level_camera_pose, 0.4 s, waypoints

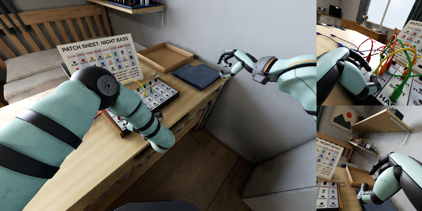R 217 222 383, -54 73 42, -9 -55 83, 13, tips 14 22 91, 14 57 91, 5 37 62. L -120 455 333, -26 40 88, 97 11 24, 6, tips 18 -26 90, 16 -51 91, 6 -38 52. Base. Head -3 38. Camera 1319, 1 74 67, 100 -1 0
R554556346446573542491445583013t500500500i500500500m500500500 L470614333474540588597511524006t500500500i500500500m500500500 B500500500 E500500

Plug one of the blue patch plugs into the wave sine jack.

Rt500500499 L472604327474541588597511524012t497504500i499494500m500501508
